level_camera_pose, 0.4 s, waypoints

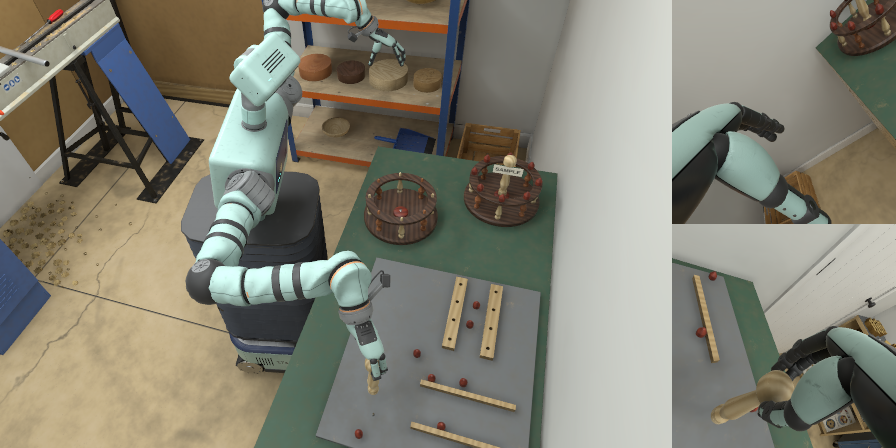R 2 937 452, 0 100 -1, 30 -1 -95, 27, tips 11 19 104, 20 59 105, 5 60 105. L 92 867 1437, 0 100 0, -99 0 10, 81, tips 13 10 103, 18 -89 104, 3 -90 105. Base. Camera 2014, -6 75 66, 100 8 0
R500734363500600499530499405027t500500500i500500500m500500500 L523717609500600500401500510081t500500500i500500500m500500500 B500500500

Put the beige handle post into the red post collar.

R507720398501600500570500428013t502513497i499493498m500493498
